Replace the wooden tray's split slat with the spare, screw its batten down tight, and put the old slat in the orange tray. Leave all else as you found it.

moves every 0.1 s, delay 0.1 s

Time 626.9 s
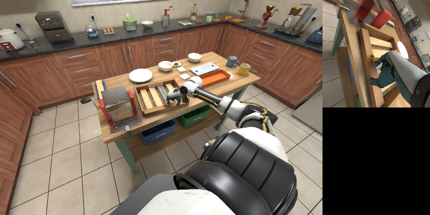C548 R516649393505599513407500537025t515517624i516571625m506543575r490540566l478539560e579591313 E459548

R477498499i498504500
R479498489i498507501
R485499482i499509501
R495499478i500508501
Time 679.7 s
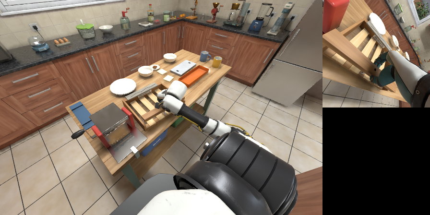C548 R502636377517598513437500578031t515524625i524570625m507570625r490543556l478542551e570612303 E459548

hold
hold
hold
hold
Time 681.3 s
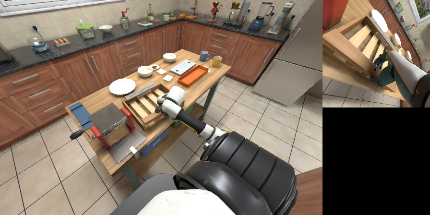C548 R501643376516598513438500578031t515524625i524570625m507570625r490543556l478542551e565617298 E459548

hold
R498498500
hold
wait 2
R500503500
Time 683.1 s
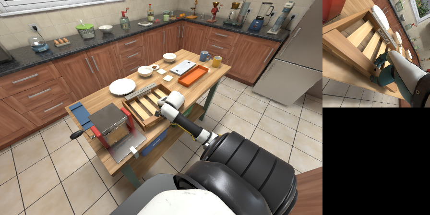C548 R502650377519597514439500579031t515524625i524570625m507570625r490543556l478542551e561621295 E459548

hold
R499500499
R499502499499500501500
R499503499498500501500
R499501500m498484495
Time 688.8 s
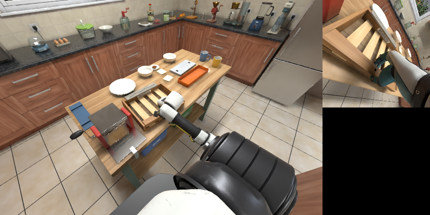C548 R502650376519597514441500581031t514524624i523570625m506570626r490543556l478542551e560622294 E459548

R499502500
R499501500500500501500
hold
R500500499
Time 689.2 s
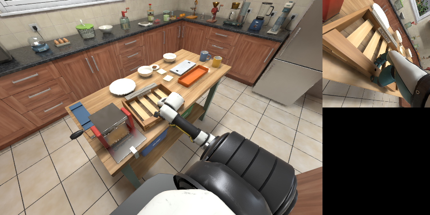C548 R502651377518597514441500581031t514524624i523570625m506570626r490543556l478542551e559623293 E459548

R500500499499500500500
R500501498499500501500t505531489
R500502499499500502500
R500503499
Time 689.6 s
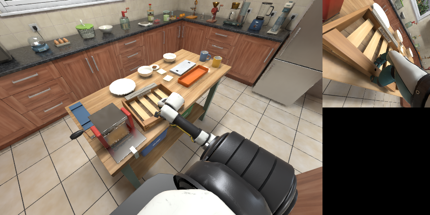C548 R502652376517598513441500581031t515524624i523570625m506570626r490543556l478542551e560622293 E459548

R500502499499500501500
R499501499499499500500
R499501499500498499500
R499501498501496499500
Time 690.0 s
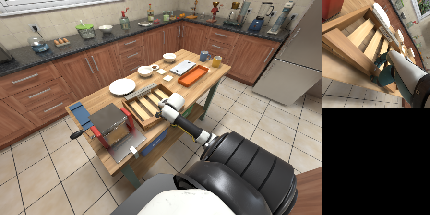C548 R502654376516598512440501580031t516524624i523570625m506570626r490543556l478542551e562621293 E459548

R499501498502496498500
R499503498502497498500
R498505498502499497500t501531489
R498506499501501497500
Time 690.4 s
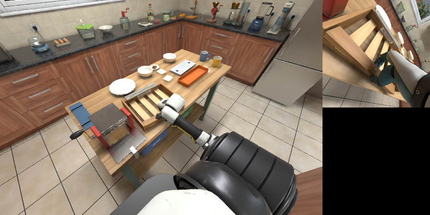C548 R502654377518597515437500577031t516524624i523570625m506570626r490543556l478542551e561622293 E459548

R499499500500500500500
hold
R499499500
hold
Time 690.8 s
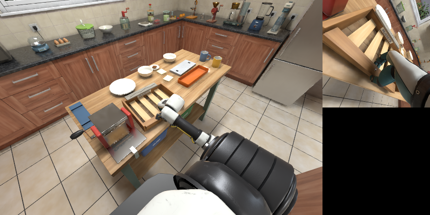C548 R502654377519597516437500578031t515524624i523570625m506570626r490543556l478542551e561622292 E459548

hold
hold
hold
R499498500500499500500
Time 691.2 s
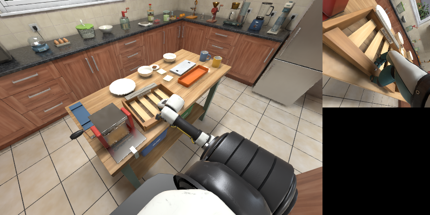C548 R502654377519597516437500578031t515524624i523570625m506570626r490543556l478542551e561622292 E459548

R499498500499497499500
R500498500499496499500
R500497499500496500500
R499498499501497500500
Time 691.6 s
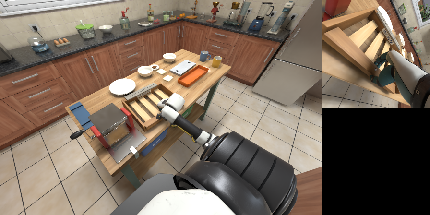C548 R502654377519597516434501575031t516524624i523570625m506570626r490543556l478542551e561622293 E459548

R499500499501498499500
R498501499501499499500
R498501499501500499500t500531490
R498502499501501498500
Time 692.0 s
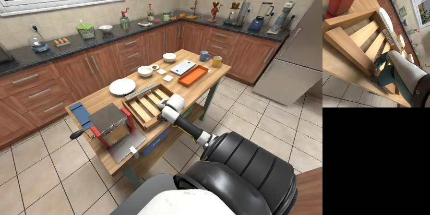C548 R502655377519597517432500574031t516524624i523570625m506569626r490543556l478542551e562621293 E459548

R498502499501501498500
R498501499501502499500
R499499500
hold
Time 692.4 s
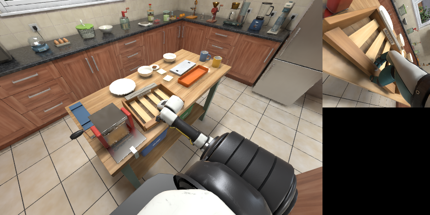C548 R502656376521596518434501575031t516524625i523570625m506569626r490543556l478542551e559624291 E459548

Rt500531489
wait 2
R499498499500501500500t499521494i500490497m500490496
Rt500505499i500498499m500497499
R499497499t500498500i500502500m500501500
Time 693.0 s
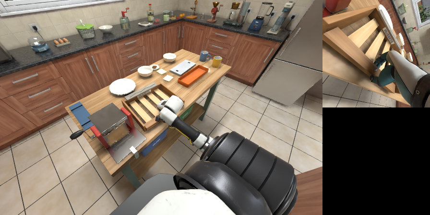C548 R502656377522596518435501576032t515523625i524570625m507570626r490543556l478542551e559624291 E459548

R499495500t500497500i499504500m500503500
R499486500t500493500i500507501m500507500r500500501l500500501
R500475501500498500500t500490499i500511500m500511499r500498503l500498504
R503467511501491500500t500493499i500505500m500507499r500499503l500499503
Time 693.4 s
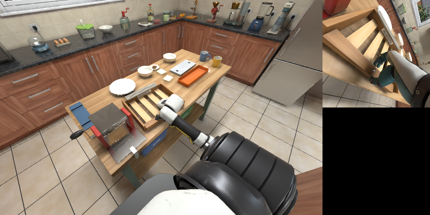C548 R502652377521596518435500576043t516518625i523576625m507575626r490543557l478542551e559623292 E459548

R507468522501483499500t500497500m500503500r500498506l501498505
R510479531501477499500i500499500r500500504l500500503
R512490536501473499500r500500504l500500503
R513496538502472500500t500501500r500500502l500500502
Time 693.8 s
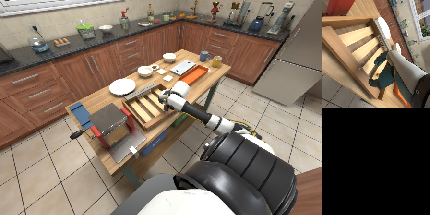C548 R505642387517595524418501557052t516513624i523580625m507580625r490541563l478540556e572608305 E459548

R513496538503473500500r500500502
R513496538503474500500
R512497536502475500500r500499501l501500501
R509497529502479500500r500499501
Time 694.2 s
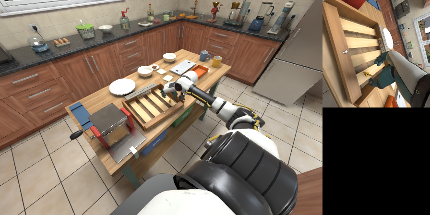C548 R511641403507594532402500522051t516514624i523580625m507580626r490541565l478540558e573597314 E459548

R505498520502484500500
R503498510501490500500r500500501l500499501
hold
hold
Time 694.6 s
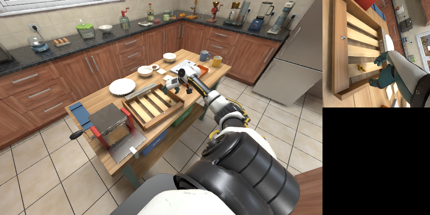C548 R513641410500594534400500502051t516514624i523580625m507580626r490540566l479539559e564597321 E459548

hold
hold
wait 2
R500498498
hold
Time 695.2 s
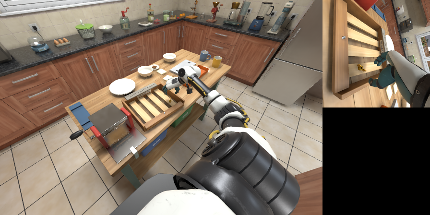C548 R513641410500594534400500502051t516514624i523580625m507580626r490540566l479539560e563597321 E459548

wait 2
Ri500501500m500499500
Rt499495501i499507502m499491497
Rt499486501i496516501m498474482
Rt500479499i495520499m499467463
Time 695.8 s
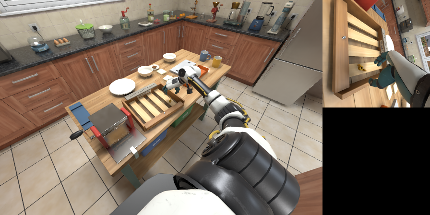C548 R513641410500594534400500502051t516514624i523580625m507580625r490540566l479539560e564597321 E459548

Rt500480498i494518497m501475459
Ri495510498m501490469
Ri497504499
Rm500499494
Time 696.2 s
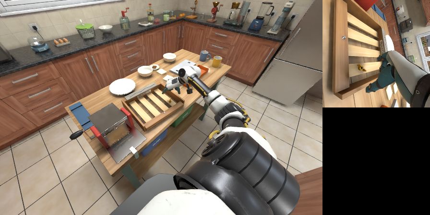C548 R513641410500594534400500502070t515489623i516605624m506544581r490540566l479539560e564597321 E459548

Rm500500498
R499499499500501499500t500510501i499490501
R499502498500502499500t500511501i499488501
R498506497500503500500t500514501i500487501
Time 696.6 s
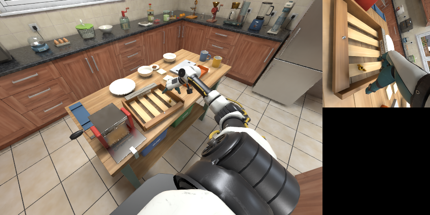C548 R513641410501594534400500502068t515490624i515602625m506544575r490540566l479539560e563597321 E459548

R498508497500503500500t500512500i500488500
R498510497500503500500t500512500i500488500
R499512497501503500500t500513500i500490500
R499513497501503500500t500512500i500489500
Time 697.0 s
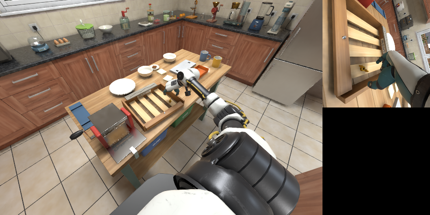C548 R512644410502594534400500506045t515505624i515586626m506544575r490540566l479539560e563599320 E459548

R499512498t500510500i500488500
R499511498t500509500i500487500
R499509498t500509500i501487500
R500506499t500510500i500493500
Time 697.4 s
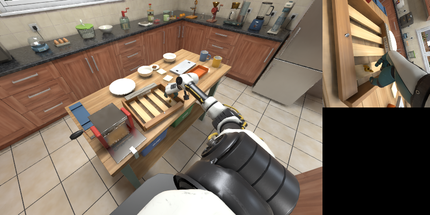C548 R512650409503594534400500509024t515519624i515573626m506544575r490540566l479539560e562602318 E459548

R500504499t500505500
Rt501504499i501493498m500500499r500500499l500501499
R499500499t500503500i500495500r499500500l500501500
Rt500504500i500495500r499500500
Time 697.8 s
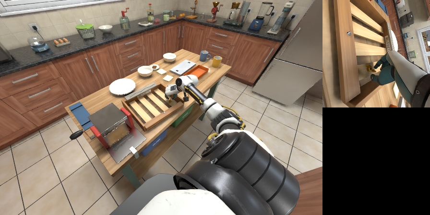C548 R512653409503594534400500509010t515528625i515563626m506544575r490540566l479539560e561603318 E459548

Ri500497500r500500501
Rt500505500i501495500m500500501
Rt500505500i501495500l501499500
Rt500505500
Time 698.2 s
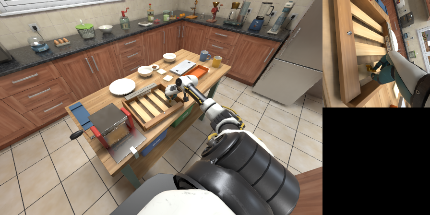C548 R512653409503594534400500509002t515533624i516556625m506544574r490540566l478540560e561603318 E459548

Rt500505500i500496500
Rt500503500i500498500
Rt501505498i501494498m500500499r500500499
Rt501510496i502489495m500500497r500500497l500500498
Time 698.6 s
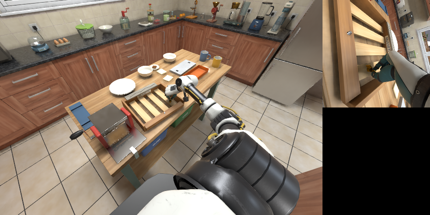C548 R512653409503594534400500509000t515537625i516554626m506544575r490540567l479539560e561603318 E459548

R500498498t501514494i502485493l501500497
R500491497500498500500t501514495i502487494m500500497r500500497
R501483496499496501500m500500497r500500497l501501497
R503482491499488502500m500500497r500500497
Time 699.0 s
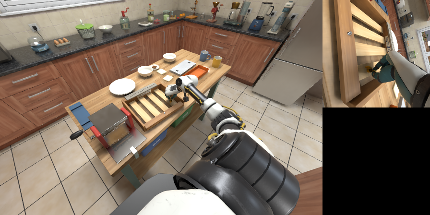C548 R512652409503594534400500508000t515538624i517552625m506544572r490540564l479539557e561603318 E459548

R506486486498480504500m500500497r500500497l500500498
R507490482498474506500m500500497r500500497l500500498
R506492480498472507500
R500493475498471507500m500500497r500501497l500501498
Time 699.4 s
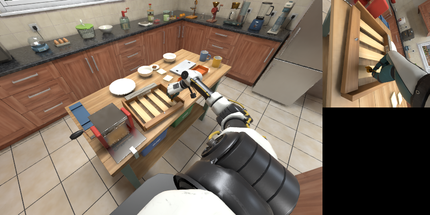C548 R514647404490594532401495484000t515538624i517552625m506544568r490540560l479539554e565596320 E459548

R494494470498473506500
R483495465498481504500m500500497l500501498
R475495463498489502500
R471496464t502513495m500501498r499501499l500501499
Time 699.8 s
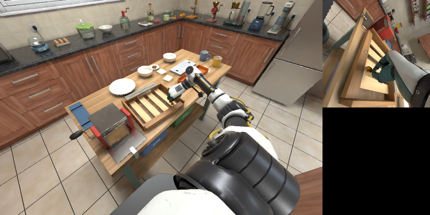C548 R511645393473593523414487451000t515538624i517552625m506544565r490541557l479540552e566594321 E459548

R472497467
R479502476500500501500
R488506486r500502499
R494506494
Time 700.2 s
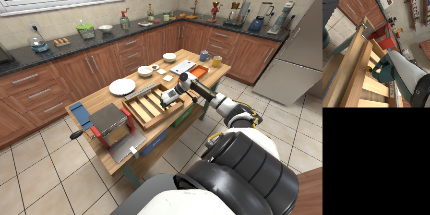C548 R500645380471593521416486448000t515538624i517552625m506545563r490542557l478541551e571595317 E459548

hold
R499499499
hold
hold
R499499499501500498500
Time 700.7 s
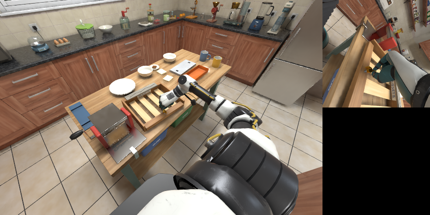C548 R499647379471593521416485448000t515538624i517552625m506545563r490543556l478541551e571597316 E459548

R499500499502500497500
R499500499502500497500
R499501499
R500501499
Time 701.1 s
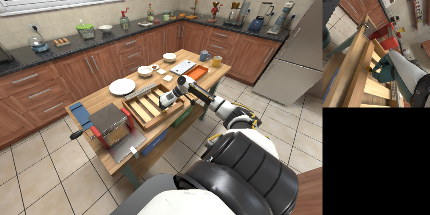C548 R499648379473594523416489447000t515538624i517552625m506545563r490543556l478541551e571597316 E459548

R500501499
R500501499
R499501499
R499500499t503513496i502487495
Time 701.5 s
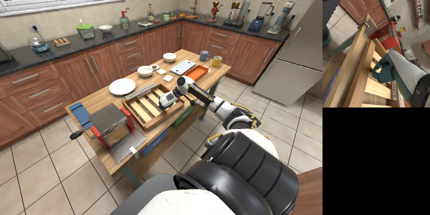C548 R499649379474594523416489448000t515538624i517552625m506545563r490543556l478541551e570598315 E459548

R499500499500501500500
R499499499500505500500
R500499499500511500500
R501500500500516500500
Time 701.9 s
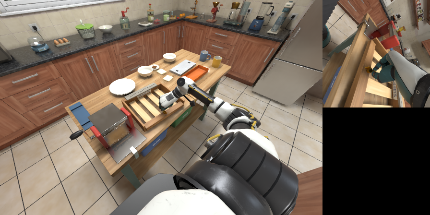C548 R499649379474594524414489450000t515538624i517551625m506545563r490543556l478541551e571598315 E459548

R501500500501519500500
R501499500501519499500
R502499500500519500500
R501500500500520500500
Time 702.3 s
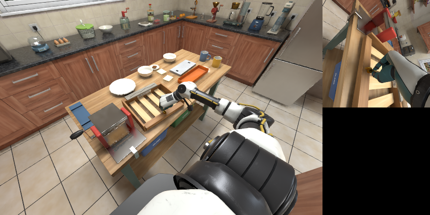C548 R500649380482594530404490473000t514539624i516552625m506545563r490543556l478541551e578593312 E459548

R501499500500519500500
R500499499500512500500
hold
hold
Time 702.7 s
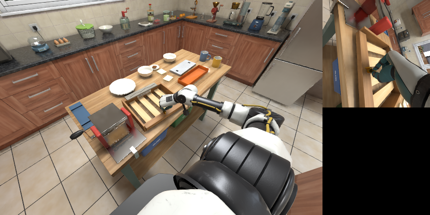C548 R500649380489594533401489496000t514539624i516552625m506545563r490543556l478541551e582590310 E459548

hold
Rt502506498i501493497
Rt500499500i500499500
Rt500498500i500502500
Rt500496500i499504500
Rt500490500i498514500m500500502r500499502l500499501
Rt501480500i499524498m500501504r500500504l501497503
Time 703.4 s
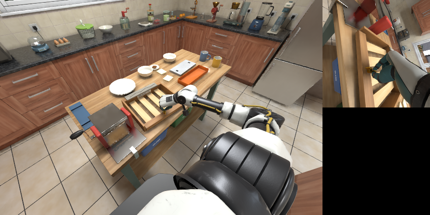C548 R500649380489594533401489497000t514536624i516554626m506545563r490543556l478541551e582590310 E459548

Rt501484500i499520499m500499504r500499505l500498505
Ri500510500m500498507r500497505l500499503
Rm500498507r500497504l500500502
Rr500498503l501500502
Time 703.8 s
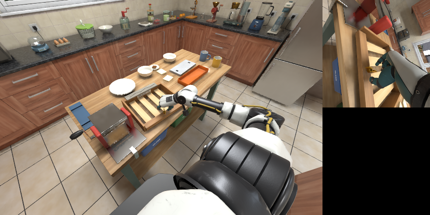C548 R500650380489594533401489497027t515519624i515577625m506544568r490541561l478539555e582590309 E459548

R500498500499498499500i500499500m500500503r500500502
R503498502496495497500r500500502
R505498503493492494500l500500502
R507497504490489492500r500500502
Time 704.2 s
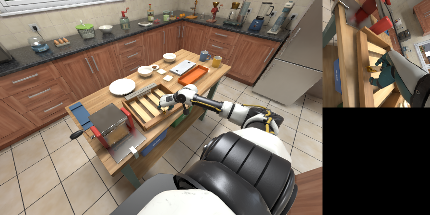C548 R501649380490595530401491494027t515518624i515576625m506543574r490540565l479539557e581590311 E459548

R507496504490489492500l500500502
R506496503491491494500
R508498503494494496500
R513498506497497498500
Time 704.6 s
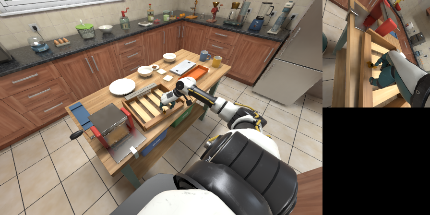C548 R504649381496599516402499480027t515518624i515576625m506543574r490540566l479539559e573596314 E459548

R518498504
R522499497500501499500
R519499487i500495500
R512499479
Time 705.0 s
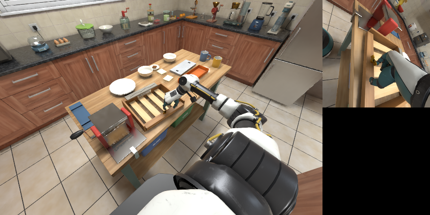C548 R511649382497599513402500478029t515518624i514580625m506543574r490540566l479539559e575592316 E459548

R501499476i501494500
R490499477500501500500i502495500
R481499484
R477499494i501500500
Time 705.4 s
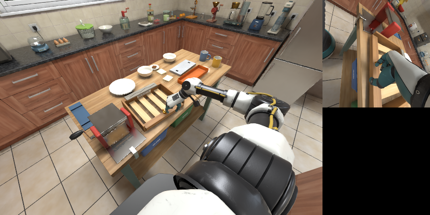C548 R512649375497599514402500479025t515518624i515573625m506543574r490540566l479539559e583580315 E459548

R477499506i500503500
R482499515i500505500
R491499520500501500500i499506500
R501499522i499507501
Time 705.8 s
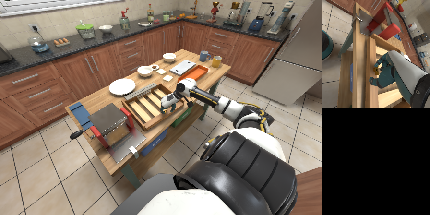C548 R505649375497599514402500479024t515518624i516570625m506543574r490540567l479539559e576594314 E459548

R511499519i498506501
R519499512
R523499502501501499500
R522499491i499496499
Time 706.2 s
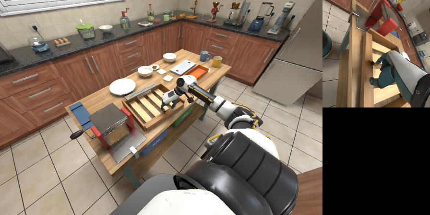C548 R508649382497599513402500480029t515518624i515581626m506543574r490540567l479539559e573596316 E459548

R515498483500501500500i500493499
R506498477500501500500i501491499
R495499476i502492500
R485499480
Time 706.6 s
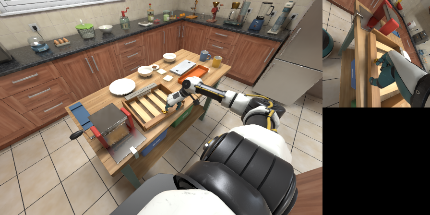C548 R513649377497599514402500482028t515518624i513577625m506543574r490540567l479539559e582581315 E459548

R479499490
R477499500500501500500
R480500510i501503501
R487500518i500505501
